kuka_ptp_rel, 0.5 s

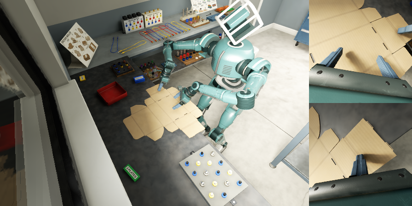R joints 75 53 -78 115 -123 79 -88, 506 -208 918, 47 2 -88, -43 -87 -25, 0. L joints 99 27 -110 112 -128 47 -115, 494 -16 930, 52 -43 -74, -63 -77 0, 97. Torso joints 359. Base. Camera 1010 684 1831, -31 -62 -72, -86 51 -6

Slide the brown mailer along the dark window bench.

R: PTP_REL {A1 0.74, A2 4.07, A3 7.04, A4 -9.17, A5 17.91, A6 -8.89, A7 -14.44}
R: GRIP(0.2)
L: PTP_REL {A1 -2.26, A2 -0.99, A3 -0.63, A4 -2.71, A5 -1.89, A6 -1.50, A7 -0.25}
L: GRIP(110.0)
